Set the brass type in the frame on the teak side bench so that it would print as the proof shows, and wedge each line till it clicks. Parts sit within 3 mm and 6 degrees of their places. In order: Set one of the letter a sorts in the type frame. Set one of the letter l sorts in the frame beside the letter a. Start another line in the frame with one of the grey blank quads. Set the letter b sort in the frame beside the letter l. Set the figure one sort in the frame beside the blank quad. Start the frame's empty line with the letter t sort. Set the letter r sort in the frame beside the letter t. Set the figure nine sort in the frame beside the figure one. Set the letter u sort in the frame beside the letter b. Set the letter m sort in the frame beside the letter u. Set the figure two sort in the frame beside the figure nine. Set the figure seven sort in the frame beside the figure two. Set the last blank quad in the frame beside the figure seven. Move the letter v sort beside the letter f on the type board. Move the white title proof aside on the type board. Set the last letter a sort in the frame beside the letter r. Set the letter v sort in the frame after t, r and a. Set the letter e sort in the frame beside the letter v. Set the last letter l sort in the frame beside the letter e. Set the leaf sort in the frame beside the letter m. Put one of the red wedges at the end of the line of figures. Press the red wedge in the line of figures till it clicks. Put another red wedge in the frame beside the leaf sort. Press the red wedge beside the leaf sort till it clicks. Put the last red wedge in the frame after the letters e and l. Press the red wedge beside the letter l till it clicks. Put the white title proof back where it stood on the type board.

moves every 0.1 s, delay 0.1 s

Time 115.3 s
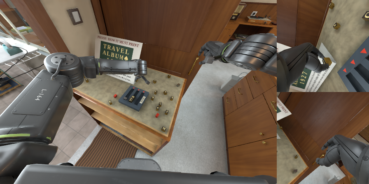C550 R573561348502588547504453588019t512517604i512561605m506536563r491534555l482532550e626541253 L498613372458588522445494417008t513476604i513446605m505463553r492465548l482466543e435552312

L485492489496524497500
L486494488496524497500
L487495487497525497500r500499499
L489497487497525497500
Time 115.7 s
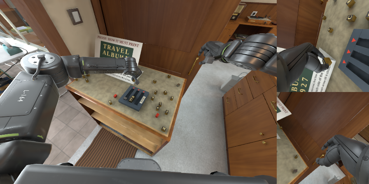C550 R574561348502588547504453588019t512517604i512561605m506536563r491534555l482532550e626541253 L494611369467590528425492435008t513476604i513446605m506462553r492465548l482465543e424550309

L489498486497525497500e473498489
L490499485498524496500e475498489
L490499485499524496500
L491500483500524496500
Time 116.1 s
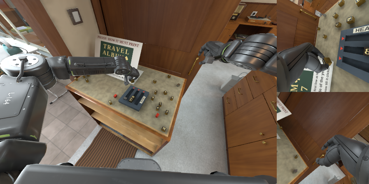C550 R574561348502588547504453588019t512517604i512561605m506536563r491534555l482532550e626541253 L491611365478592533409494458008t513476604i513446605m506462553r492464547l482465543e415550305

L491501483501524497500
L491502481502524497500
L491503480503524497500
L491504479503524497500
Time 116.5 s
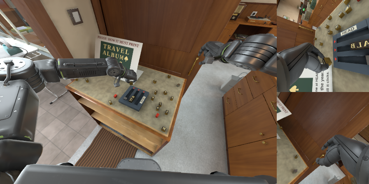C550 R574561348502588547504453588019t512517604i512561605m506536563r491534555l482532550e626541253 L489611360491592539401497484008t513476604i513446605m506462553r492464547l482465543e408552301

L490505478504524497500
L490506477505524497500
L489508476505524498500
L488509475505524498500
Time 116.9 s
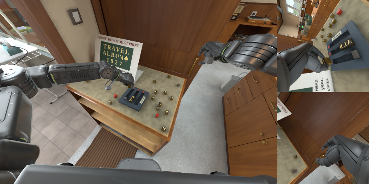C550 R574561348502588547504453588019t512517604i512561605m506536563r491534555l482532550e626541253 L486613353505590543401500511008t513476604i513446605m506462553r492464547l482465543e401557296

L487511475505524499500
L488514478505524499500e488518488
L489516481504523499500e493516492
L493512488503517499500
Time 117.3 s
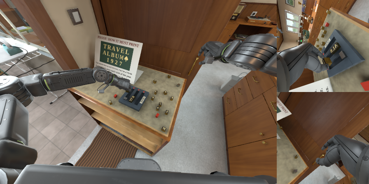C550 R574561348503588547504453588019t512517604i512561605m506536563r491534555l482532550e626541253 L483617346518587545407500536008t513476604i513446605m506462553r492464547l482465543e396562292

hold
L498502497
hold
hold
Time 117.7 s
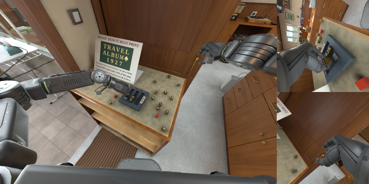C550 R574561348503588547504453588019t512517604i512561605m506536563r491534555l482532550e626541253 L482619343524586544412500547008t513476604i513446605m506462553r492464547l482465543e396564291

hold
L500507498502500505500
L501513497503500509500
L502515496503500509500
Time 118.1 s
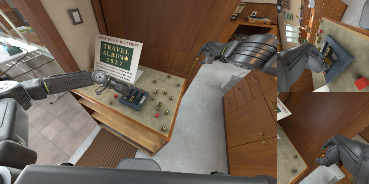C550 R574561348503588547504453588019t512517604i512561605m506536563r491534555l482532550e626541253 L482621343521587546412496547008t513476604i513446605m506462553r492464547l482465543e397564292

L502511497
L501506497500500501500
L501504497499500497500
L499504498497500494500
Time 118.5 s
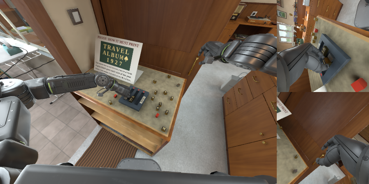C550 R574561348503588547504453588019t512517604i512561605m506536563r491534555l482532550e626541253 L482624343517587546412492547008t513476604i513446605m506462553r492464547l482465543e398564293

L497506499496500492500
L496506499497500493500
L496506497
L497503496
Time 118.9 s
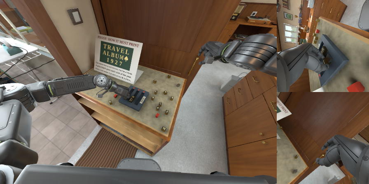C550 R574561348503588547504453588019t512517604i512561605m506536563r491534555l482532550e626541253 L482626342524587543412501547008t513476604i513446605m506462553r492464547l482465543e397567291

hold
hold
hold
Lt501493498i501508498
Lt501500500i501500500
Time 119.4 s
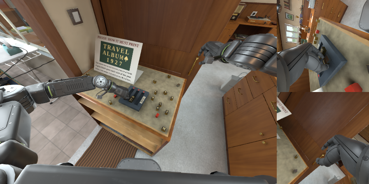C550 R574561348503588547504453588019t512517604i512561605m506536563r491534555l482532550e626541253 L481627342524587543412501547010t512477604i513445606m506462553r492464547l482465543e396568291

Lt500501500i500499500
Lt500501500i500499500
Lt500502500i500498500
Lt500503500i500498500
Li500498500
Li500498500m500501503r500500502l500500501
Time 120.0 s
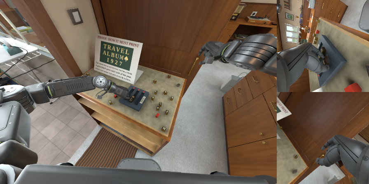C550 R574561348503588547504453588019t512517604i512561605m506536563r491534555l482532550e626541253 L481627342524587543412501547014t512480604i513442606m506462553r492464547l482465543e396568291

Lm500501506r500501503l500502505
Lm500501507r500502506
L500496499m500500505l500501502
L499489499t501500500m500500504r500500503l501500501
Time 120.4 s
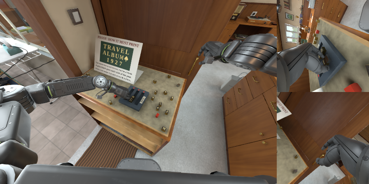C550 R574561348503588547504453588019t512517604i512561605m506536563r491534555l482532550e626541253 L481627342524587543412501547015t512480604i513441606m506464560r492466552l482467547e396568291

L499479500m500500502r500500502l501500501
L500469499m500500502r500500502l500500502e497484500
L499467500499496500500t500502500i500498499
L497474502498489500500l500500502
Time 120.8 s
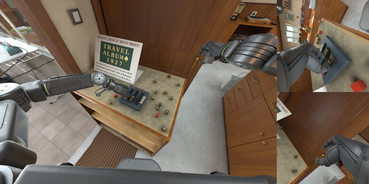C550 R574561348503588547504453588019t512517604i512561605m506536563r491534555l482532550e626541253 L481619342524587543411501546015t513480604i513441605m506464562r492466555l482467549e395563290

L494484505497482500500i500498500r500500501
L489491508496477500500
L486496510496475499500
L482499512496475498500
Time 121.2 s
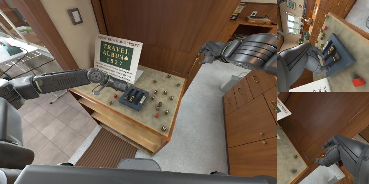C550 R574561348503588547504453588019t512517604i512561605m506536563r491534555l482532550e626541253 L478615345514589544403502525018t512482604i513439605m506464563r492466555l482467550e393559289

L480501513496475497500
L477502514496475497500e493492493
L476502515496475497500
L474503516496475497500
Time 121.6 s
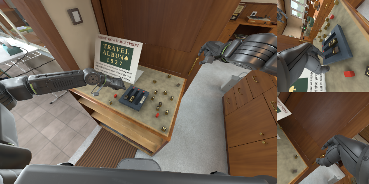C550 R574561348503588547504453588019t512517604i512561605m506536563r491534555l482532550e626541253 L471615349504590542400506497018t512482604i513439605m506464563r492466555l482467550e391557286

L473503516495475496500
L472503517495476496500
L470503517495476495500
L469504518495476495500
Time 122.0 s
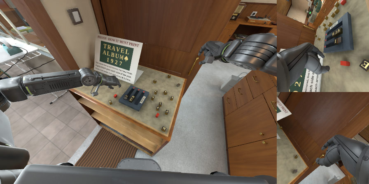C550 R574561348503588547504453588019t512517604i512561605m506536563r491534555l482532550e626541253 L462617355497593537405509470018t512482604i513439605m506464563r492466555l482467550e389557284

L468504518495475495500
L467503518495476495500
L466503519494476495500
L465503519494476495500
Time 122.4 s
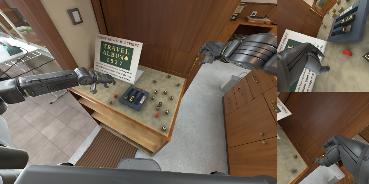C550 R574561348503588547504453588019t512517604i512561605m506536563r491534555l482532550e626541253 L451618361494595530417512445018t512482604i513439605m506464563r492466555l482467550e387558282

L464503519494475495500
L463502519494475495500e500499500
L462502519494476496500
L462502520494476496500
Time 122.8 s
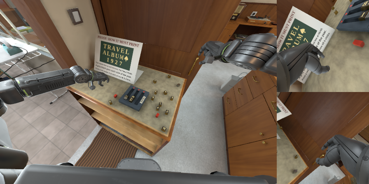C550 R574561348503588547504453588019t512517604i512561605m506536563r491534555l482532550e626541253 L440620367492598521436511424018t512482604i513439605m506464563r492466555l482467550e387558282

L461501520495476496500
L460501520495475496500
L460501520495475496500
L459501520495475496500
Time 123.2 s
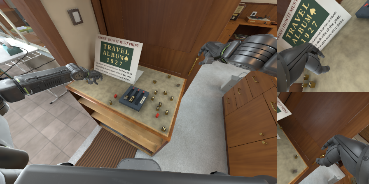C550 R574561348503588547504453588019t512517604i512561605m506536563r491534555l482532550e626541253 L427621374493599512460508409018t512482604i513439605m506464563r492466555l482467550e388559283

L460500520495475496500
L459500519496475497500
L460500519496475497500e511500514
L460500519497475498500e513499516
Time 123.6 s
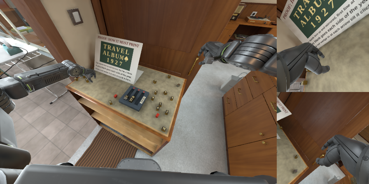C550 R574561348503588547504453588019t512517604i512561605m506536563r491534555l482532550e626541253 L414621380495600505487504401018t512482604i513439605m506464563r492466555l482467550e390560285

L461500518497475498500
L463500517498475498500
L467502514498475498500
L473504512499475498500
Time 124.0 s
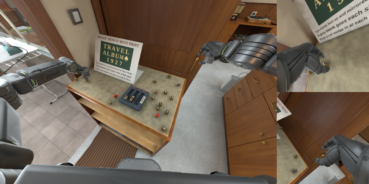C550 R574561348503588547504453588019t512517604i512561605m506536563r491534555l482532550e626541253 L402621386497600500515500401018t512482604i513439605m506464563r492466555l482467550e394560290

L481504508500479498500
hold
L496501501
hold
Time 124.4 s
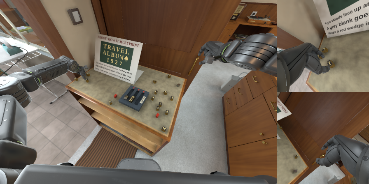C550 R574561348503588547504453588019t512517604i512561605m506536563r491534555l482532550e626541253 L397623388500600500532500405018t512482604i513439605m506464563r492466555l482467550e397561293

hold
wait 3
L501499498500499500500
L502499498
hold
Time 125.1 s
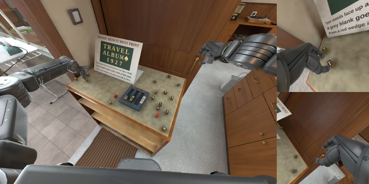C550 R574561348503588547504453588019t512517604i512561605m506536563r491534555l482532550e626541253 L397623388499600500533500406018t512482604i513439605m506464563r492466555l482467550e397561293

hold
hold
hold
L500509499501501500500
L500518499501502500500
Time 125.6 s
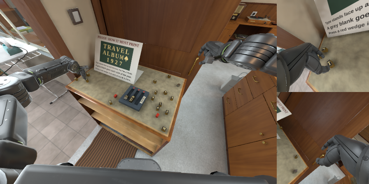C550 R574561348503588547504453588019t512517604i512561605m506536563r491534555l482532550e626541253 L398623388499600500533500406018t512482604i513439605m506464563r492466555l482467550e397561293

L500522499
L500518499
L500511499
hold
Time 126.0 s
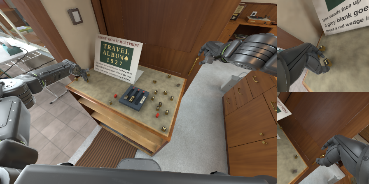C550 R574561348503588547504453588019t512517604i512561605m506536563r491534555l482532550e626541253 L397629388499600500532500405018t512482604i513439605m506464563r492466555l482467550e398564293

hold
hold
Lt500495499i500505499m500500499r500500499l500500499
Lt500498500i499502500m499500500r499500500l501500500
Lt500496500i499505500
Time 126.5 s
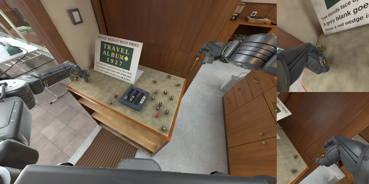C550 R574561348503588547504453588019t512517604i512561605m506536563r491534555l482532550e626541253 L398630388499600500532501405014t513479604i513441605m505464562r492466555l482467550e398564294

Lt500497501
Li500505500
Lt500496500i501506500m500499500r501500500
Lt500501500i501506500
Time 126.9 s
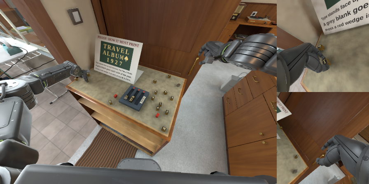C550 R574561348503588547504453588019t512517604i512561605m506536563r491534555l482532550e626541253 L398630388499600500532501405010t513477605i513445606m505464562r491466555l482467550e398564294

Lt500497499i500504499
Lt501491497i501508497m500500499r500500499l500500499
Lt502484495i502512495m500500497r500500497l500500498
Lt501483495i502514495
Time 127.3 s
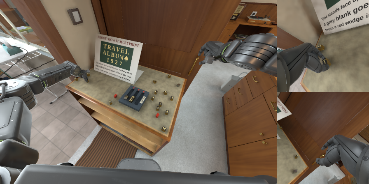C550 R574561348503588547504453588019t512517604i512561605m506536563r491534555l482532550e626541253 L398630388499600500532501405009t513476604i513447605m505463561r492466554l482467549e399564293

Lt501485496l501500498
L500493498m500500497r500500498l501500498
L500487498r500500498
L501478499r500500498l500500498
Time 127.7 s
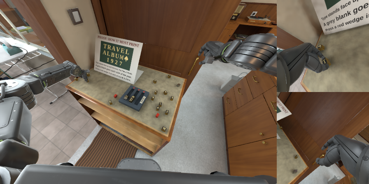C550 R574561348503588547504453588019t512517604i512561605m506536563r491534555l482532550e626541253 L397629388499600500532500405008t513476604i513447605m505463558r492466552l483467547e398564293

L502473498500501499500m500500498r499500498l500500498e497485500
L507474496500508499500e494487496
L514479493500515500500m500500498r500500498l500500498
L524484489500521500500
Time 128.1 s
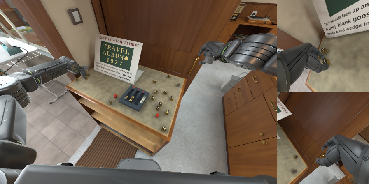C550 R574561348503588547504453588019t512517604i512561605m506536563r491534555l482532550e626541253 L399621388500600500525500403008t513476604i513447605m505463556r492466550l482467545e396560292

L531487486500524500500m500500498r500499498l500499499
L537489483500525499500
L540490481500525499500
L543491479500525499500m500499499r500499499l500499499
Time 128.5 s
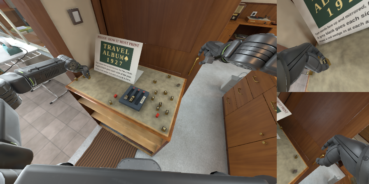C550 R574561348503588547504453588019t512517604i512561605m506536563r491534555l482532550e626541253 L410618383500600501499501400008t513476604i513447605m505463554r492465548l482466544e392558288

L544491479500526499500
L544492478500526499500e495497494
L543493477500525499500e497498497
L544494477500525499500e498497498
